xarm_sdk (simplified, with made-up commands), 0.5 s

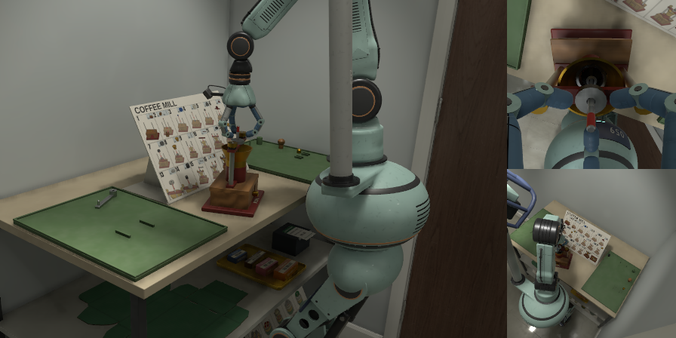R 258 154 204, -1 -1 -100, -10 -99 1, 44, tips 0 -30 133, 26 15 133, -26 15 133. Base. Camera -533 1267 563, 52 -79 -32, -82 -56 6
arm.set_servo_cartesian([257.6, 154.3, 204.2, 179.5, 0.8, -5.8])
arm.set_gripper_position(264)
arm.move_thumb(0.0, -30.1, 132.6)
arm.move_index(26.3, 14.5, 132.8)
arm.move_middle(-26.1, 14.9, 132.7)
base.move(0.0, 0.0, 0.0)

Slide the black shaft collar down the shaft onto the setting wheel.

arm.set_servo_cartesian([257.3, 154.2, 243.1, 179.5, 0.9, -5.8])
arm.set_gripper_position(262)
arm.move_thumb(0.0, -29.7, 132.7)
arm.move_index(26.5, 14.7, 132.7)
arm.move_middle(-26.0, 15.1, 132.6)
base.move(0.0, -0.1, 0.0)
